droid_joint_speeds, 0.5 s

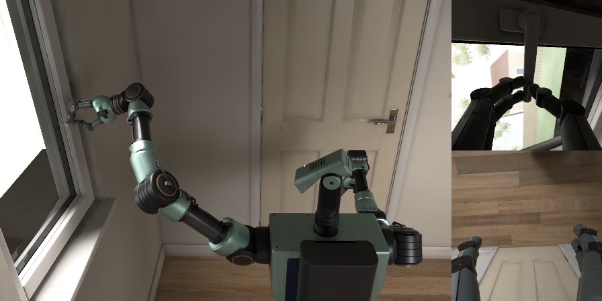R joints 57 0 58 0 -115 -90, 657 -237 887, 0 0 -100, 0 100 0, 126, tips 0 -75 146, 12 74 147, -12 74 147. L joints 18 134 74 -116 85 -123, 303 771 1476, 7 94 -33, -3 -33 -94, 2, tips 0 10 145, 12 -9 147, -12 -9 147. Torso joints 615. Camera -890 226 2039, 87 5 -49, 4 -100 -3

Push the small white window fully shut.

[0.00, 0.00, 0.00, 0.00, 0.00, 0.00, 0.00, 0.000, 0.000, 0.000, 0.000, 0.000, 0.000, 0.000, 0.000, 0.000, -0.19, 0.03, -0.25, 0.05, -0.08, -0.02, 0.98, 0.000, 0.000, 0.000, 0.000, 0.000, 0.000, 0.000, 0.000, 0.000, 0.000]
